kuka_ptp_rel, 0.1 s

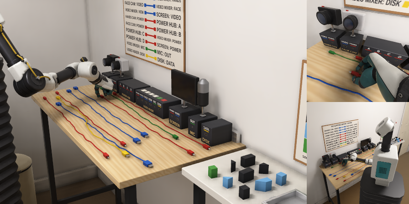R joints 2 27 91 24 -46 47, 504 -382 19, 29 40 -87, 81 -59 0, 12, tips 15 28 124, 15 65 125, 6 43 74, -10 40 66, -22 39 60. Torso joints 415. Base. Camera -1143 -1429 600, 86 40 -31, 41 -91 -3

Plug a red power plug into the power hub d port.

GRIP(12.3)
